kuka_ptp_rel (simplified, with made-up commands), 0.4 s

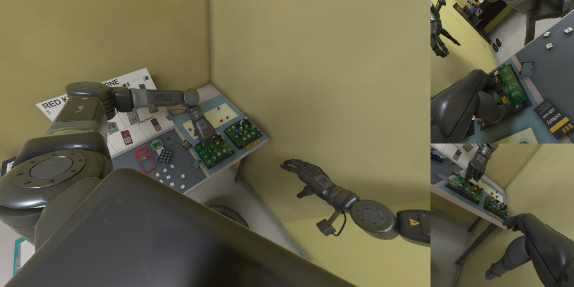R joints -66 131 17 134 -42 -33 127, 330 -148 905, 19 23 -95, 63 72 30, 96, tips 15 -12 123, 21 106 124, 4 106 125, -13 107 122, -28 104 102. L joints 65 56 -90 90 116 -68 -97, 367 244 836, 0 -2 -100, 47 88 -2, 5, tips 16 -33 124, 16 -61 126, 7 -45 63, -10 -43 56, -22 -42 51. Torso joints 346. Base. Head 26 57. Camera 59 31 1424, 48 24 -85, 44 -90 0

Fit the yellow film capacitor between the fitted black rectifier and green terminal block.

L: PTP_REL {A1 0.29, A2 0.16, A3 0.18, A4 0.24, A5 0.06, A6 -0.34, A7 0.27}
L: GRIP(11.0)
L: SET_thumb({thumb_x 0.4, thumb_y 4.8, thumb_z 0.3})
L: SET_index({index_x -0.1, index_y -5.8, index_z 0.4})
